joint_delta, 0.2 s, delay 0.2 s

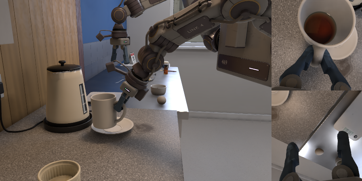R joints 147 4 -1 86 7 -60 140, 457 -256 223, 0 0 -100, 52 -85 0, 72. L joints 117 11 52 91 36 -1 142, 499 30 120, 46 -28 -84, -52 -85 0, 3. Torso joints 547. Base. Camera 585 680 348, -20 -94 -26, -98 20 0

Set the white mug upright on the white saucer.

R500500500499500500500500 L471428520497484527496497 B500500500
